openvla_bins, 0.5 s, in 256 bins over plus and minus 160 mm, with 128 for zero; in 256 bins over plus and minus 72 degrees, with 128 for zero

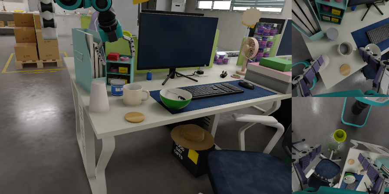R -196 -126 401, -7 91 40, -44 -39 81, 116. L -116 -161 845, 12 64 76, 95 -29 9, 113. Camera 420, 7 -91 -41

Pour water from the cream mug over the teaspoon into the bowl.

128 128 128 128 128 128 255 157 176 160 150 165 164 240
